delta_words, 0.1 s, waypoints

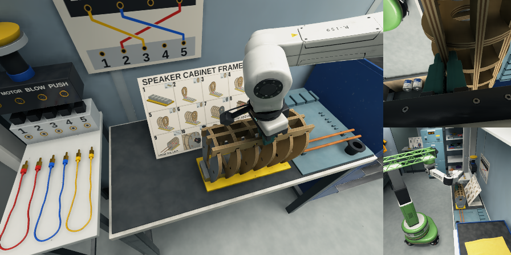R 201 404 303, 32 94 9, -27 0 96, 8. Base. Head -44 50. Camera 624, 0 77 64, 100 0 0

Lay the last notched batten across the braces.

R down 6 away 1 tipaway 1 close 8 B500500500 E503499
